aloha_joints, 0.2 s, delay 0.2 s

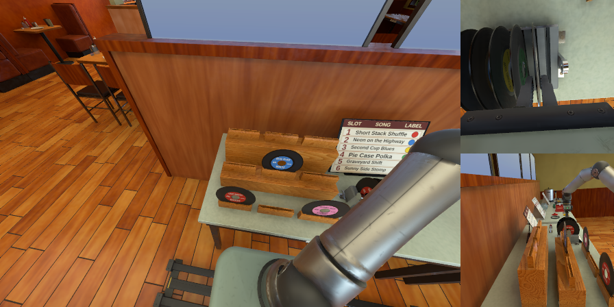R joints 41 44 -21 76 16 63 -63, 404 -498 165, 0 0 -100, -1 -100 0, 12. Torso joints 458. Base. Camera 11 162 728, 66 10 -74, 15 -99 0
[0.722, 0.759, -0.358, 1.330, 0.272, 1.101, -1.102, 0.11, 0.458, 0.000, 0.000, 0.000]

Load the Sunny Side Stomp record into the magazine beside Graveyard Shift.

[0.721, 0.743, -0.361, 1.315, 0.265, 1.132, -1.097, 0.11, 0.458, 0.000, 0.000, 0.000]
